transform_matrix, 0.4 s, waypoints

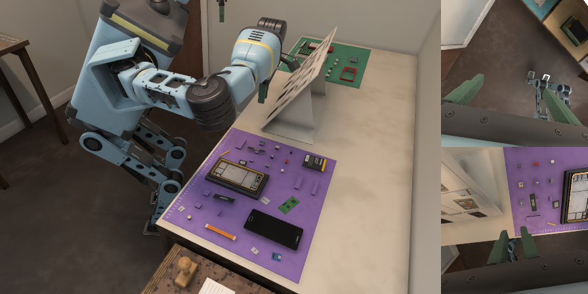R 473 -221 170, -1 0 -100, -36 -93 1, 23. L 345 429 209, 0 0 -100, 0 -100 0, 110. Base. Camera 332 -1022 689, 0 74 -68, 100 0 0
right matrix: 0.931 -0.365 -0.012 0.473 -0.365 -0.931 -0.004 -0.221 -0.010 0.008 -1.000 0.170; gripper: 0.023
left matrix: 1.000 0.001 0.001 0.345 0.001 -1.000 -0.001 0.429 0.001 0.001 -1.000 0.209; gripper: 0.110
base: 0.000 0.000 0.000

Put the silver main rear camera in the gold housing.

right matrix: 0.881 -0.473 -0.016 0.528 -0.473 -0.881 -0.008 -0.289 -0.010 0.014 -1.000 0.052
left matrix: 1.000 0.001 0.000 0.345 0.001 -1.000 0.000 0.429 0.000 0.000 -1.000 0.208
